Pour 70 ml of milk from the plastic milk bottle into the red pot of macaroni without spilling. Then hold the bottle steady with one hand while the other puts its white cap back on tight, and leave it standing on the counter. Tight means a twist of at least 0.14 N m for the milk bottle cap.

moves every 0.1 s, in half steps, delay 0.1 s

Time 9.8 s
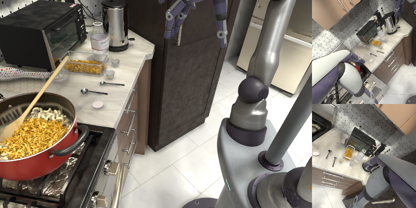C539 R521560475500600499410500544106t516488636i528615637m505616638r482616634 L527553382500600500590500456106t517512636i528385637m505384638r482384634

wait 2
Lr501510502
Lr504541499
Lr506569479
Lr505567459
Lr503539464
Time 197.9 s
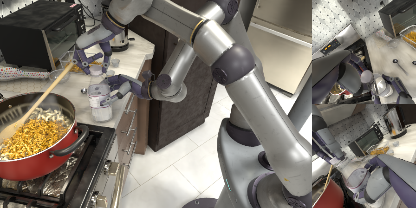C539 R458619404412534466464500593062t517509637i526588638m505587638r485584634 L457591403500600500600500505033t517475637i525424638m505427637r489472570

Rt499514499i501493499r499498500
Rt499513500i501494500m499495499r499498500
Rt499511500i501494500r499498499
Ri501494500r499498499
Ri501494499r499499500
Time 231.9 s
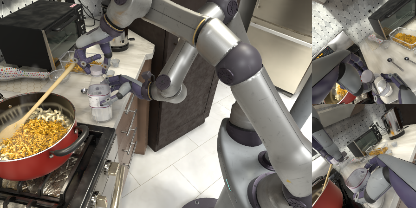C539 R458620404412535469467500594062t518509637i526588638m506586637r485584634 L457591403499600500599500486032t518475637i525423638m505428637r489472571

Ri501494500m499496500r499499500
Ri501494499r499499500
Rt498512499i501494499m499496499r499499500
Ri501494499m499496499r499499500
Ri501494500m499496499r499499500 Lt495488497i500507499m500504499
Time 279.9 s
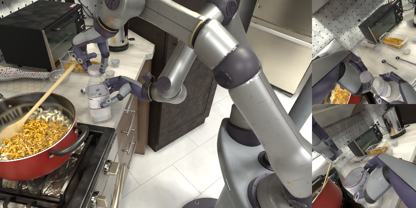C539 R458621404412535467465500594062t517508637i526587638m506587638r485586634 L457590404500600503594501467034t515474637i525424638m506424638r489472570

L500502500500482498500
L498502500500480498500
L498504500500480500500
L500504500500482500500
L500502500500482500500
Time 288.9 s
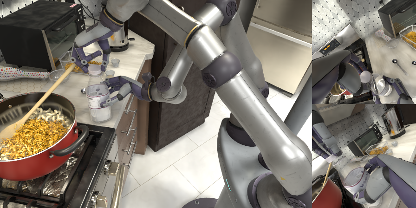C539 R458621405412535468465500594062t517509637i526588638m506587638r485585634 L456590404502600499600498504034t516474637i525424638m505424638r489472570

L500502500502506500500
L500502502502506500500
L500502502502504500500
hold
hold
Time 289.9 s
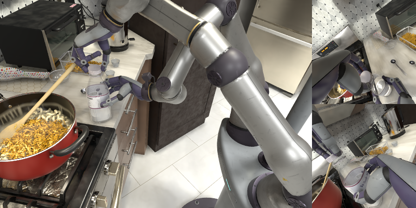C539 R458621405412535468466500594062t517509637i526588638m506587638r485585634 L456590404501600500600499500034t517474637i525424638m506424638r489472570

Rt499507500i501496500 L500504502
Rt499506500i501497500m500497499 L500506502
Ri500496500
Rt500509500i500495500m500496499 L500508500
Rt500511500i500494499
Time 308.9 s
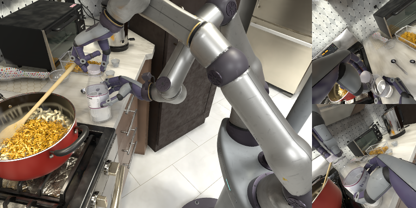C539 R458621405412535468466500594062t517509637i526588638m506587638r485585634 L456590404498600498600502496034t516475637i525424637m505424637r489472570

Rt499507500i500495500 L504502498504500508500
Rt499510500i500494500m500496500 L504500498502500508500
Rt499513499i500493499m500495499 L502500498502500508500t501483496i500506499m499508497
Ri500493499r500497499 Lt500486497i501504500m499507498
Ri500493499 L500500498502500502500i501505500
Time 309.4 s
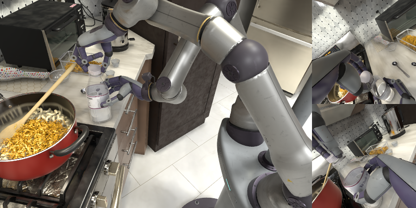C539 R458621404412535468466500594062t517509637i526587638m505587638r485585634 L456590404491600500600509496034t516475637i525424637m505424638r489472570

Rt499511500i500495500m500496499r500498499 L500500500i501505499
Rt499509500i500496500 Li501506498
Rt499507500i501497500m500497500r500499500
Rt499506500i501497500m500498500
Ri501497500
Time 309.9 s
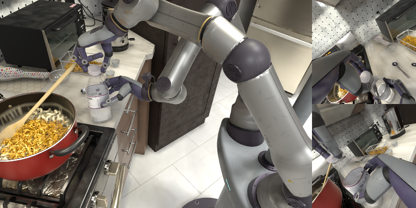C539 R458621405412535468466500594062t517509637i526588638m506587638r485585634 L456590404491600501599509496034t516475637i525424637m505423638r489472570

Rt500508500i501496499
Rt500510500i500495499m500496499 Lt501489498i500504500m500506498
Rt500511500i500494500 Lt500496500i500501500m500502500
Rt500512500i500494500 Lt500501500i500499500m500499500
Ri500494500 Lt500501500m500499500
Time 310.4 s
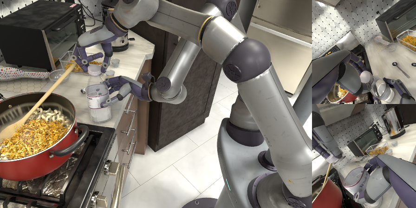C539 R458621405412535468466500594062t517509637i526588638m506587638r485585634 L456590404491600501599509496037t516476637i525423638m505423638r489472570

Ri500494499 Lt500502500i500498500m500498500
Lt500502500i500498500m500498500
Rt500510499i500495499 Lt500506500i501494500m500494500r500500503
Lm500494499r500499510
Lt501504500m500496500r500499510
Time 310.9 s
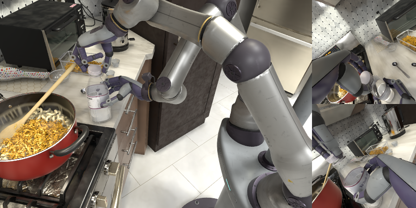C539 R458621404412535468466500594062t517509637i526587638m506586638r485585634 L456590404491600501599509496048t516481637i525417637m505416638r489472574

Lt501501500i500498501r500498510
Rt500508500i501497500 Li500499500r500498508
Rt500507500i501497500m500497499 Li500499500r500498506
Rt500506500i501498500m500498499 Lr500499504
Ri500497500
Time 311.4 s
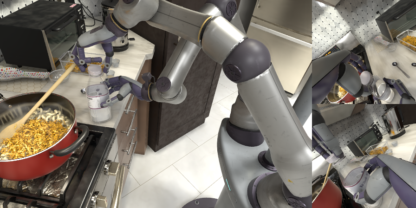C539 R458621405412535468466500594062t517508637i526588638m506587637r485585634 L456590404491600501599509496051t516482637i526415638m505415638r489469587

Rt500508500i500496500
Rt500511500i500494500m500496500 L500500500500502500500
Rt500512500i500494500 L502500500500512502500
Ri500494500 L502500498502522504500
Rt500511500i500495499 L502498496502526506500
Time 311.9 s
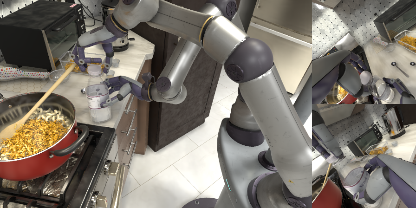C539 R458621405412535468466500594062t517509637i526588638m505587638r485585634 L456590404489599502599511488051t517482637i526415638m506415638r489469588

Rt500510500i500495499 L502498498502528506500
Rt500509500i500496499 L502498498502528506500
Ri500496500 L502498498502526504500
Ri500496500 L500498498502516502500
Ri500496500 L500500500
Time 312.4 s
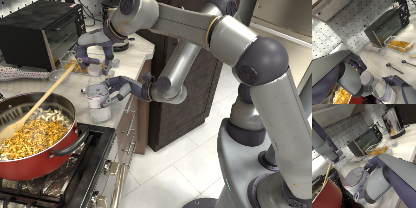C539 R458621405412535468466500594062t517508637i526588638m505587638r485585634 L457590403486599506593516466051t517482637i526415638m505415638r489469588

L500502500
hold
hold
Lt500494500i500504500m500506500
hold
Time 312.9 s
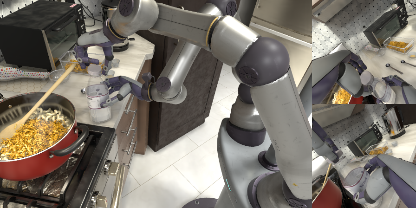C539 R458621405412535468466500594062t517508637i526588638m506587638r485585634 L457590403486599506593515466049t517481637i525416638m505416638r489469588

Lt500494500i500505500m500506500
Lt500495500i500504500m500506500
Lt500495500i500504500m500506500
Rt501510500i500495500r499499500 Lt500500499i500504500m500501499
Li500504500m500500499
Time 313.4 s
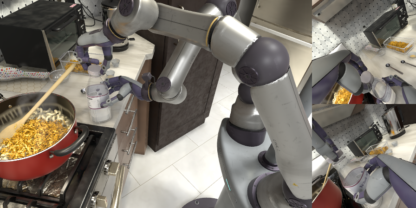C539 R458621405412535468466500594062t517508637i526587638m505587638r485585634 L457590403486599506593516466037t517476637i525422638m506423639r489469588

Lt500494499i500501500m500504499
Lt501484497i500504499m500509498r500501496
Lt501480496i500507498m500511497r500502495
Lr500501495
Lr500501495
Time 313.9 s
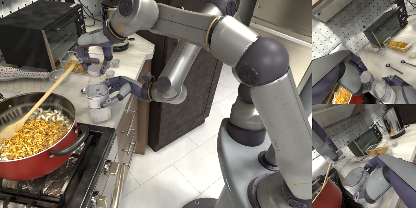C539 R458621405412535468466500594062t517508637i526587638m505587638r485585634 L457590403486599506593515466034t517474637i525423638m506424638r489471583

Lr500501495
Lr500501495
Lr500501495
Rt501509500i501496500r499499500 Lr500501495
Lr500500495
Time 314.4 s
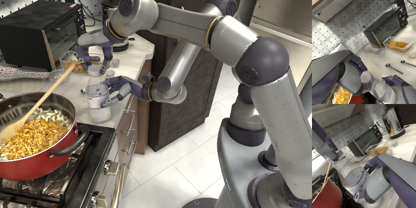C539 R458621405412535468466500594062t517508637i526587638m506587638r485585634 L457590403486599506593515466034t517474637i525423638m506424638r489472575

L498500502
L496498502r500500497
L496498500498500498500
L498498500498500494500
L498498502498500494500
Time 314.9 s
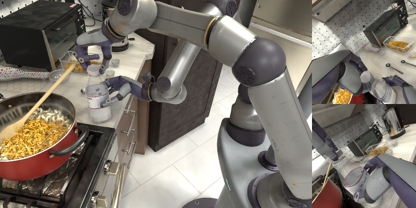C539 R458621405412535468466500594062t518508637i526588638m505587638r485585634 L456590404488599505593513465034t517474637i525423638m505424638r489472571

L498498502496500494500
L498500500496500494500
L498500500498500492500
L498500500498500494500
L498500502498500496500
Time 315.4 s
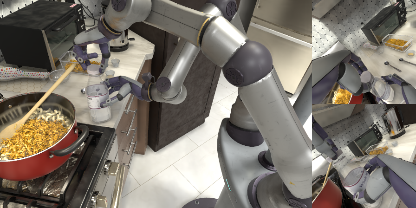C539 R458621405412535468466500594062t518508637i526588638m505587638r485585634 L456590404494600503593507465034t517474637i525423638m505424638r489473571

L500500502498500496500
hold
hold
hold
hold
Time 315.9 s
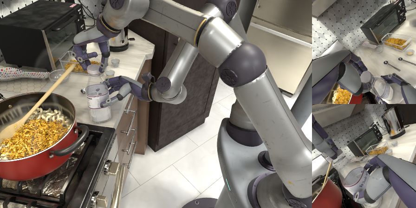C539 R458621405412535468466500594062t518508637i526588638m505587638r485585634 L456590404495600502594505465034t517474637i525423638m505424638r489473571

hold
L498502500
Rt499509500i501495499r499499500 L498506500
L498510500498500498500
L498510500498500496500i499508498m500511496
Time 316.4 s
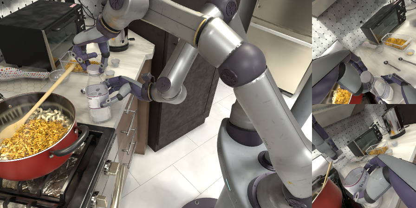C539 R458621404412535468466500594062t518509637i526588638m506587638r485585634 L456590404495600501594505465034t517474637i525423637m506424638r489473571

Rt499511500i501494500m500496499 L498510502498500496500t501479495i499509498m500512496
Rt499512500i500494500 L498508500496500496500t501476494i499510498m500512496
Ri500493499m500495498 L498510500496500494500t501475493m500513496
Rt499512499i500493499r499498500
Rt499514499i500492499 Lm500512496
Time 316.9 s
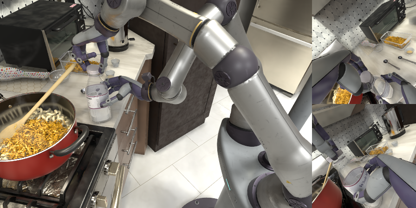C539 R458621404412535468466500594061t518509637i526588638m505586637r485585634 L455590404498600499594501465033t517474637i525424637m505425638r489473571

Rt499515499i500492499m500495499
Rt499513499i500493499
Rt499512499i501493499
Rt499511499i501494499
Rt499509500i501496500m500496499
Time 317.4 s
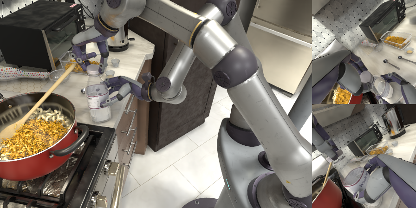C539 R458621404412535468465500594061t518509637i526587638m506586637r485585634 L455590404498600499594502465033t517474637i525424637m506425638r489473571

Rt499508500i501496500
Rt499506500i501497500m500497500r499499500
Rt499508500i501496500
Rt499510500i500495500
Rt499511500i500494500m500496499
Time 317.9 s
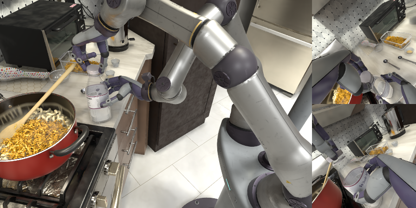C539 R458621405412535468466500594062t517509637i526588638m505587638r485585634 L455590404498600499594502465033t517474637i525424637m505425638r489473571

Rt499512499i500493499
Ri500493499r500498500
Ri500493499 L500512500498500496500
Rt499511500i500494500 L500514500498500494500
Rt499509500i501496500 L500514502498500492500
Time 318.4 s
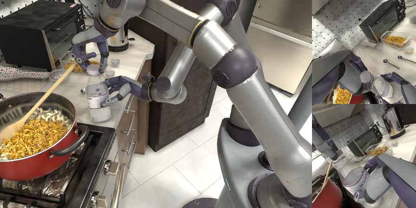C539 R458621404412535468466500594061t517509637i526587638m506587638r485585634 L456590404499600499594500465033t517475637i525424637m505425638r489473571

Rt499508500i501496500 L500516500498500492500
Rt499507500i501496500m500497499 L500516500498500492500
Ri501496500 L500516500496500492500
Rt499509499i501495499 L498518502496500492500
Rt499512499i500494499m500496499 L498518502498500492500
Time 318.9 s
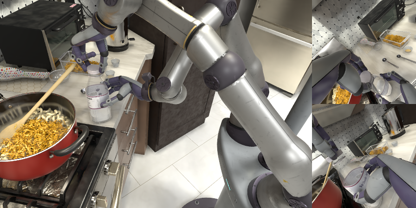C539 R458621405412535468466500594062t517508637i526588638m506587638r485585634 L456590404503600497594496465033t517475637i525425637m506425637r489473571

Rt499513499i500493499m500495499 L500518500
Rt499512500i500494500
Rt499510500i501495500m500496499
Rt500509500i501496500m500497499 L500516502
Rt500508500i501497500r499498499
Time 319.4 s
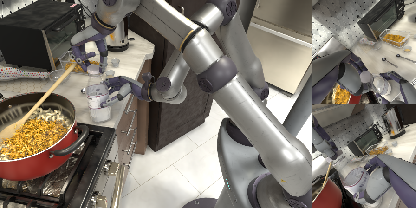C539 R458621404412535468466500594062t517509637i526587638m505586638r485585634 L456590404504600497594495465033t517475637i525425637m506426637r489473571

Ri501497500r499498499
Ri501496500r499499500
Rt500510500i501495500r499499500 Lm500510497
Ri501495499m500496499r499499500
Rt500511499i501495499r499499500
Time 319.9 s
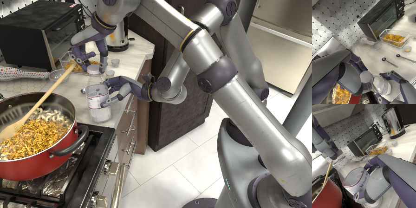C539 R458621405412535468466500594062t517508637i526587638m505587637r485585634 L456590404504600497594495465033t517475637i525425637m505425637r489473571

Ri501495499r499499500
Rt500512500i500494500r499499500
Rt500511500i501495500r499499500
Rt500509500i501496500r499499500 L500516500498498496500
Rt500508500i501496500m500497500r499499500 L500514500498494496500
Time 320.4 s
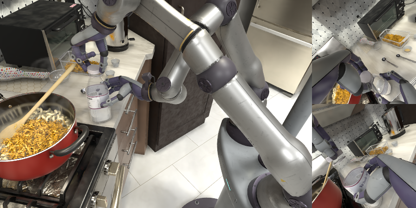C539 R458621404412535468466500594062t517509637i526587638m505586637r485585634 L456590404504600497594495466033t517475637i525425637m505425637r489473571

Ri501496500r499499500 L500512502498492498500
Rt500509500i501496500r499499500 L500512502500490500500
L500512500500490500500
L500512500500492500500
L500512502500492500500
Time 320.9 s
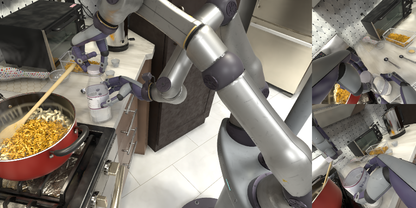C539 R458621405412535468465500594062t517508637i526588638m506587638r485585634 L456590404503600498596497474033t516475637i525425637m506425637r489473571

L500510500500490498500
Rt501510500i501495499r499499500 L500510502500490498500
L500512500500490500500
L500512500500490500500
Rt501511500i501495500m499496499r499498500 L500510500500490500500
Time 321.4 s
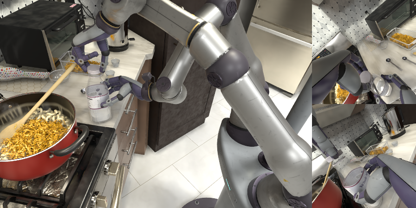C539 R458621404412535468465500594062t517508637i526587638m506587638r485585634 L456590404502600499598498482033t515474637i525425637m506425638r489473571

Rt502511500i501495500r499498500 L500510500500492500500
Ri501495500r499498500 L500512500
Ri501495500r499498499 Lt505475493m500511497
Ri501495500r499498499
hold
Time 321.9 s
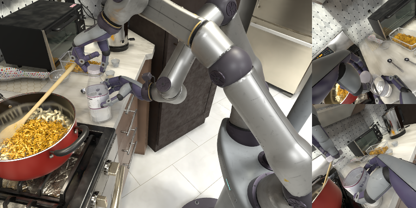C539 R458621404412535468465500594062t517509637i526587638m505587638r485585634 L456590404500600499599499485033t515474637i525425637m506424638r489473571

Ri501495499r499499500
Rt501510500i501495499r499500500
Ri501496499r499500500 L500510500500500498500
Ri501495500r499499500 L500506500500504498500
Ri501495500r499499500 L500504498500508500500
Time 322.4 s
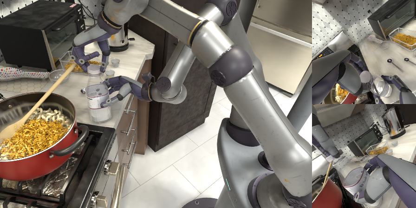C539 R458621404412535468465500594062t517509637i526588638m505587638r485585634 L456590404500600499599499483033t516474637i525424638m506424638r489473571

Rt502511500i501494500r499499500 L500502498502512502500
Ri501495500r499499500 L502500498502514504500
Ri501495500r499499500 L504500496504514506500
Rt501511500i501495500r499499500 L504502496504514508500i499512497
L504502496504514508500
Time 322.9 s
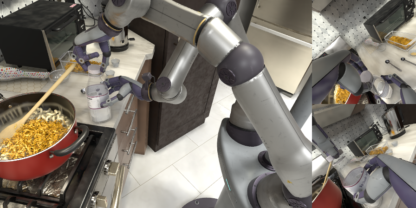C539 R458621404412535468465500594062t517509637i526588638m505587638r485585634 L456590404496600502596505471033t518474637i525423638m505424638r489473571

L504502498504510506500
L500502498
hold
Ri501495499m499496499r499499500 L498502500500500500500
L498502502
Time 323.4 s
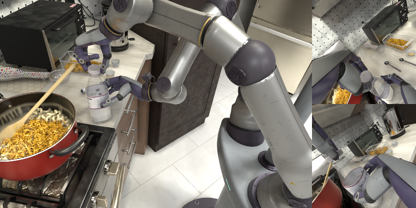C539 R458621404412535468466500594062t517509637i526587638m505587638r485585634 L457590403493600504594508467033t518473637i525423638m506424638r489473571

Lt500476494
Rt501513499i501494499r499499500 L500502500
Ri500493499m499495498r499499500
Ri500493499r499499500
Ri501494500m499495499r499499500
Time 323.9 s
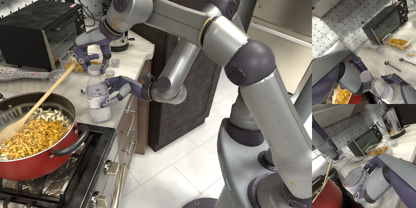C539 R458621404412535468466500594061t517509637i526587638m505586637r485585634 L457590403493600503594508467033t518473637i525423638m506424638r489473571

Rt501511500i501495500m499496500r499499500
Rt501510500i501495500r499499500
Rt501509500i501496500m499497499r499500500
Rt500508500i501497500r499500500 L498500500
Ri501497500r499500500 L498498500500500498500
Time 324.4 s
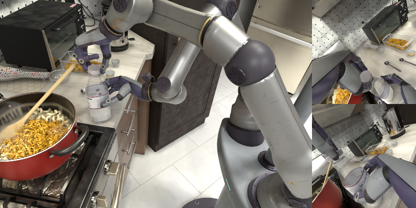C539 R458621404412535468466500594062t517509637i526588638m506587638r485585634 L456590404493600503594508467033t518473637i525423638m505424638r489473571

Ri501496500r499500500 L500496500500500496500
Rt501511499i500494499m500496499r499499500 L498496500500500496500
Rt501513499i500493499m500495499r499499500 L498498500500500496500
Ri500493499r499499500
Rt500512500i500494499r499499500
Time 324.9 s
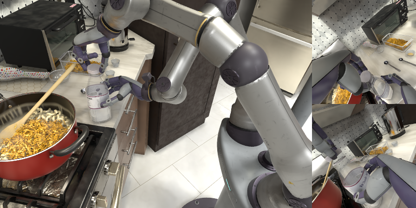C539 R458621405412535468466500594061t517509637i526587638m505587637r485585634 L456590403496600503594505467033t517473637i525423638m506424639r489473571

Rt500510500i501495500m500496499r499499500
Rt500508500i501497500r499499500
Rt500507500i501496500m500497500r499500500
Ri501496500r499500500
Rt500508500i501496500r499500500
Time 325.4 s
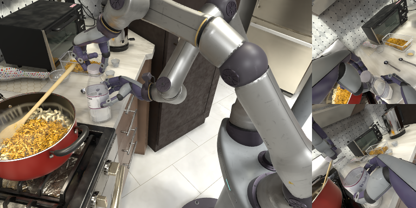C539 R458621405412535468466500594062t517509637i526588638m505587638r485585634 L456590403496600503594505467033t517473637i525423638m506424639r489473571

Rt500509500i500495500r499499500
Rt501510500i500495500m500496499r499499500 L498498500500502498500
Ri500495500r499499500 L496498502498504494500
Ri500495499r499499500 L494500502494502492500
L494502502494502492500t500477493m500512496
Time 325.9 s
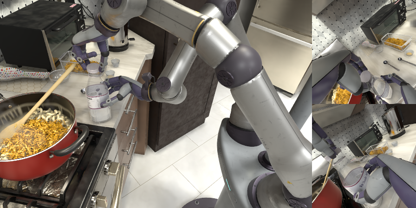C539 R458621405412535468466500594062t517509637i526588638m505587638r485585634 L456589404499600501594501466033t517473637i525423638m506424639r489473571

L496500502494502494500
L498502500496500494500
Rt500510500i500495500r499499500
Ri500495500r499499500 L502504500498500498500
Ri500495500r499499500 L502502500498500498500
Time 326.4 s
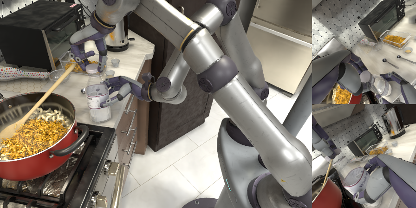C539 R458621404412535468466500594062t517509637i526588638m505587638r485585634 L455589404503600498594496465033t516473637i525423638m506424639r489473571

Rt501511500i500494500r499499500 L500504500
hold
L502502500
L504500500
Ri501495499r499499500
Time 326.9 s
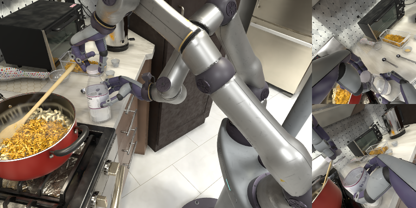C539 R458621405412535468466500594062t517509637i526587638m506587638r485585634 L456590404504600498594495465033t516473637i525423638m506424639r489473571

L502498500500500500500
L502500500
hold
Ri501494500m500495499r499499500
Ri501494500r499499500 L500500500
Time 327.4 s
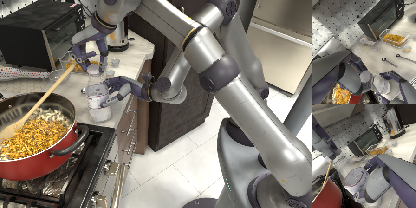C539 R458621405412535468466500594062t517509637i526587638m506587638r485585634 L456590404504600498594495465033t516473637i525423638m506424639r489473571

Rt501512500i501494500r499499500
Ri501494500r499499500 Lt502477494m500513496
hold
Ri501494499r499499500
Rt501513499i501494499r499499500
